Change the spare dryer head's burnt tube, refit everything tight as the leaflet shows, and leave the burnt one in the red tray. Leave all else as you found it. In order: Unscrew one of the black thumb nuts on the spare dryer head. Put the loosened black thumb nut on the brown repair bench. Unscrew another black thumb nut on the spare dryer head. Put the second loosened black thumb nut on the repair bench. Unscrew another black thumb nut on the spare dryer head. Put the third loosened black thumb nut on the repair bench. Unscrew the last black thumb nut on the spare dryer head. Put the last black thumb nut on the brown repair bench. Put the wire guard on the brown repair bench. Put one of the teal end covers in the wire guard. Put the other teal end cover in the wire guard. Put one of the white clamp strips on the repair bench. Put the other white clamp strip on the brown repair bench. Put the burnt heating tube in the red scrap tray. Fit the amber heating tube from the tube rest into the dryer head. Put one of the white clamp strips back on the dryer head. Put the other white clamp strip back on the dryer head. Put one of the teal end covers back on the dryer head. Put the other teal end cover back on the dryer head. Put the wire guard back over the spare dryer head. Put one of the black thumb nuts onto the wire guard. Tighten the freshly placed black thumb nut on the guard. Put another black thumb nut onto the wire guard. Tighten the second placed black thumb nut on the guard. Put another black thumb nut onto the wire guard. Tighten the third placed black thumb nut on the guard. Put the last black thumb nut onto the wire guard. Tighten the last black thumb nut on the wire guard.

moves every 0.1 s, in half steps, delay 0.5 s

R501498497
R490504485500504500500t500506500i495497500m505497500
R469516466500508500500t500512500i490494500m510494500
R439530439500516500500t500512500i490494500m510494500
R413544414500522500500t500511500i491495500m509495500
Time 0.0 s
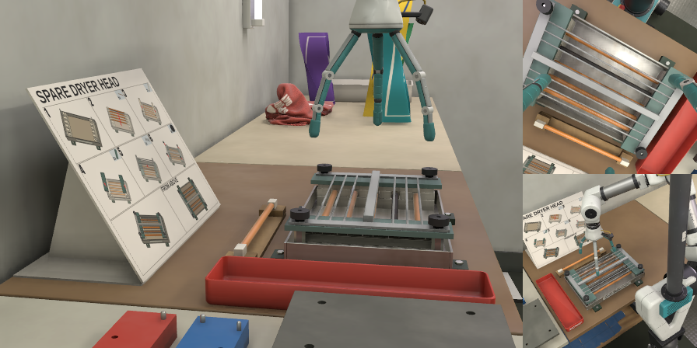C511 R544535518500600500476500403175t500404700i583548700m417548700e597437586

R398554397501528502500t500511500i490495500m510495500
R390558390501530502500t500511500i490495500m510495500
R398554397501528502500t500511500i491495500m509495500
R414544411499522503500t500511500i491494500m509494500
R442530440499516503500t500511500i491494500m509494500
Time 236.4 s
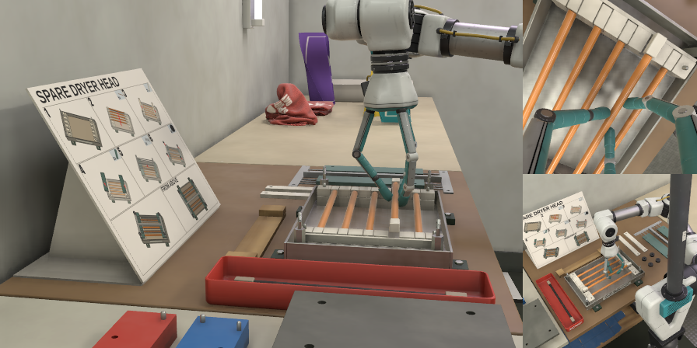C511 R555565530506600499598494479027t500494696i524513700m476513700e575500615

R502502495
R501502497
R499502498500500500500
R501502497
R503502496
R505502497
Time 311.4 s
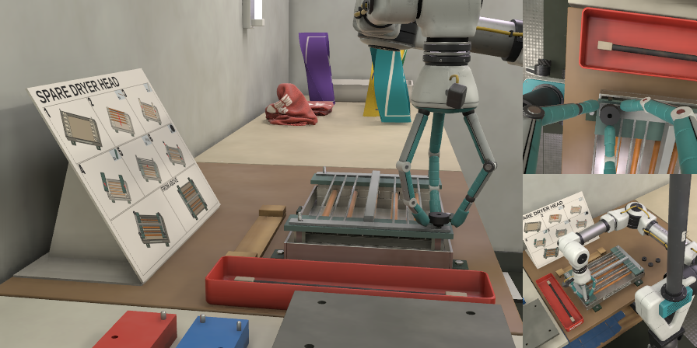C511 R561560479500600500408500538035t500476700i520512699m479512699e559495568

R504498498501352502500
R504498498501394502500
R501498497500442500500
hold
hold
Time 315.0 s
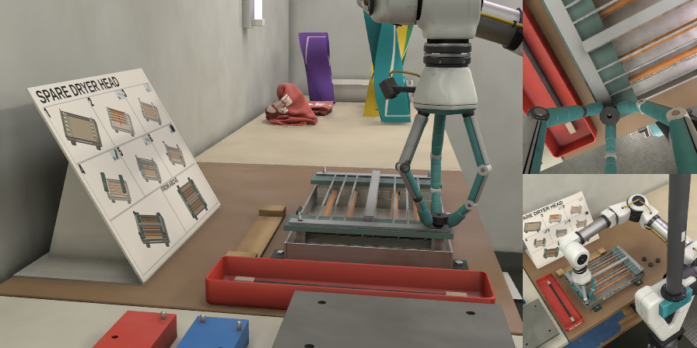C511 R561560480500600500599500517021t500483699i515508699m486510699e563481568

R500498496500648500500
R500498496500606500500
R499496498500558500500i484492494m516487493
R499498498
hold
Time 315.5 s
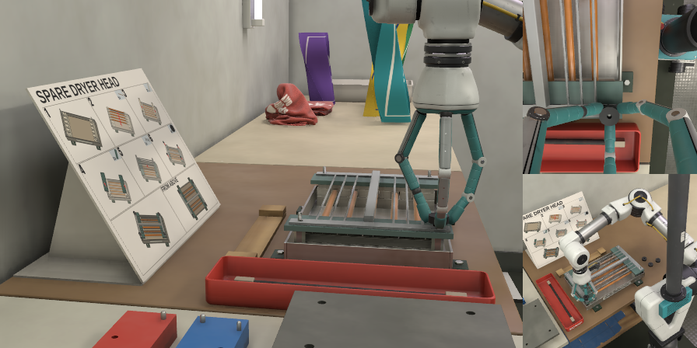C511 R561560480500600500558500419021t500483699i514509699m485509699e566472567

hold
hold
R499498498500492500500t500507498i492496497m508493497
R499498498500480500500t500499500i500500501m500500501
R499498498500450500500i501501500m499500500
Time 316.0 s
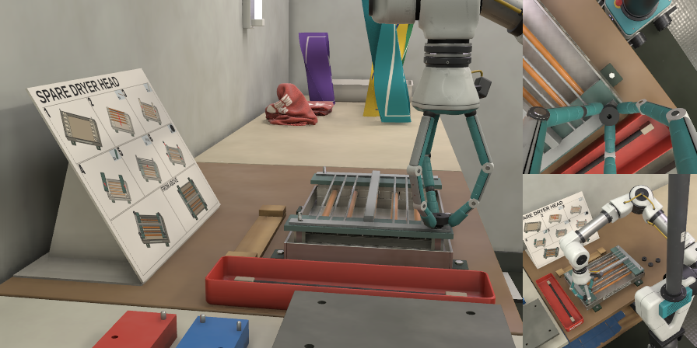C511 R561560479500600500515500401021t500483699i514509699m485509699e568468566

R501498497500418500500t500499500i501501500m499501500
R501498497500386500500t500498500i501501499m498501499
R501498497501364502500t500498500i502501500m498502500
R502498499501352502500t500497500i503501500m497502500
R502498499501346502500
R502500499500346500500t500498500i502501500e486538503
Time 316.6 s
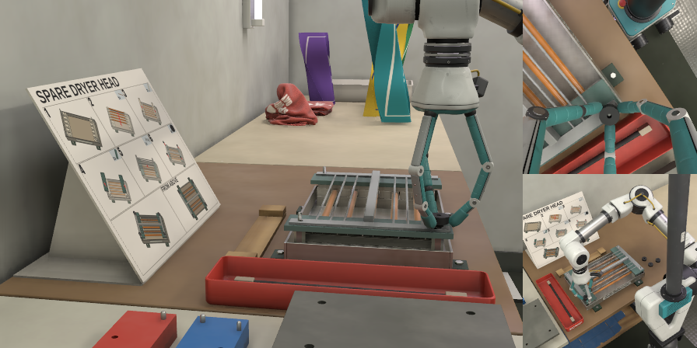C511 R561560479500600500531500405025t500481699i516510700m483509700e567470567

R501500497500344500500
R503498496500344500500i501500500
R503500496501344502500
R503498496501344502500
R501498497501344502500
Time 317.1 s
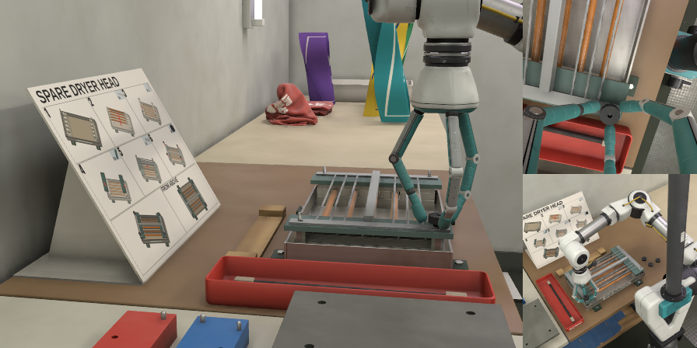C511 R561560479500600500596500474032t500477699i519511699m480511700e563479568

R501498497500344500500
R502500499500346500500
R502500499500346500500
R504498498500344500500
R503498496500344500500
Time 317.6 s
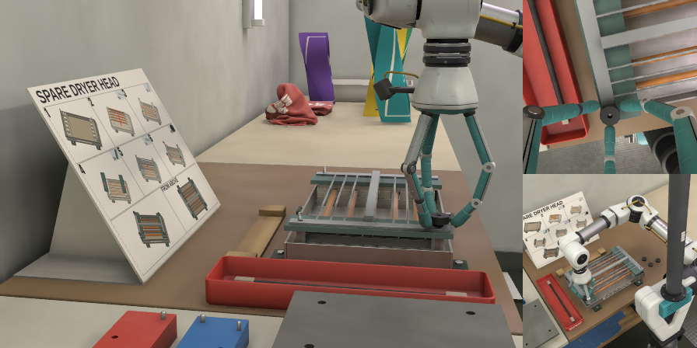C511 R561560479500600500566500575033t500477699i520511699m480512700e561486568

R501498497500344500500
R501498497500344500500e497518499
R502498499500344500500
R502500499500344500500
R503500496500346500500
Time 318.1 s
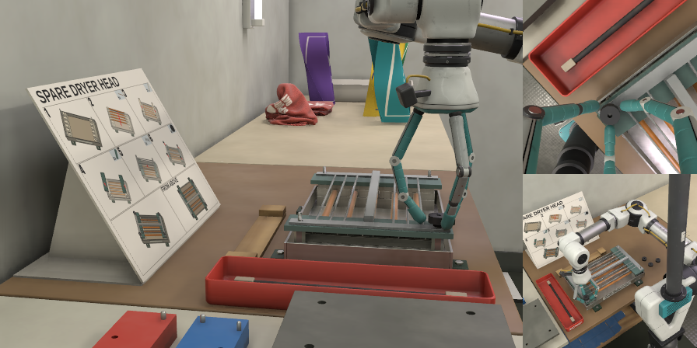C511 R561560479500600500461500592033t500477699i520511699m480512700e560492568

R501500497500346500500
R501498497501344502500
R501498497500344500500
R502498499500352500500
R502498499500394500500
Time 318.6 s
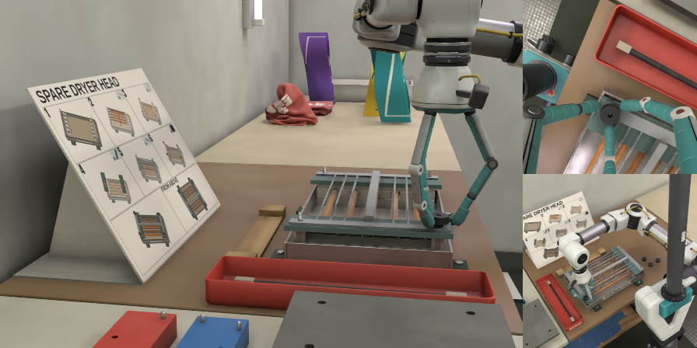C511 R561560479500600500400500494033t500477699i520511699m480512700e559496568

hold
R503500496500478500500
hold
hold
hold
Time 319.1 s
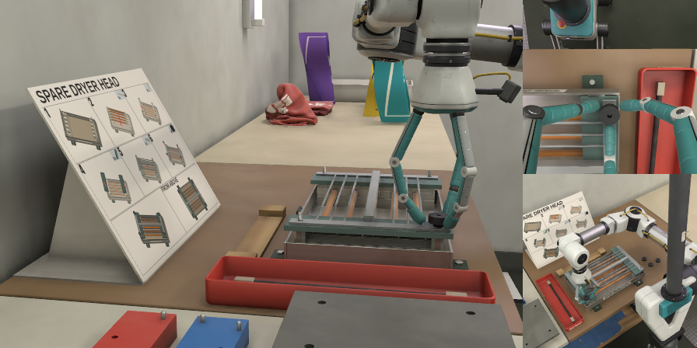C511 R561560479500600500449500414033t500477699i520511699m480512700e559500567

R501498497501502502500t500505500i496498500m504497500
R501498497501506502500
R502498499500512500500t500505500i496498500m504498500
R502498499500524500500t500500499i496498500m505498500
R502498499500548500500i496498500m505498500
R501500497500576500500t500503499i497498499m503498499
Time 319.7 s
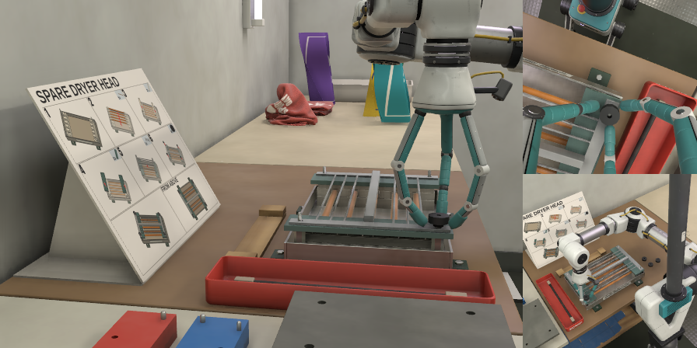C511 R561560479500600500464500407033t500477699i520511699m480511700e559500567

R501500497500608500500t500509498i491495496m509494496
R502500499500632500500t500514497i484492494m515490493
R502498499500646500500t500514496i482492494m517488493
R502498499500652500500i482493494
R501498497500654500500
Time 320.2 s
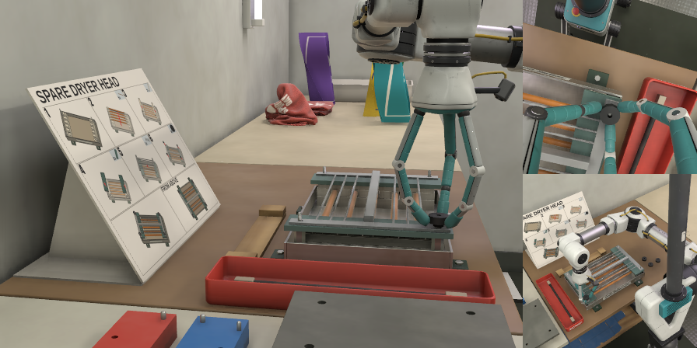C511 R561560479500600500447500415025t500480699i516508700m485510700e559499567

R501498497500656500500e504478503
R502498499500656500500i482494494
R502498499500656500500
R502498499500656500500
R502498499500656500500
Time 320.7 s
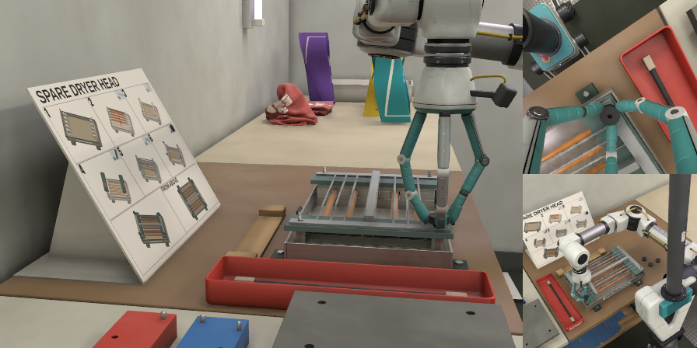C511 R561560479500600500400500495021t500483699i516506699m486511699e559497568

R502498499500656500500i481495493
R502498499500656500500e506472504
R502498499500656500500
R504498498500656500500
R504498498500656500500
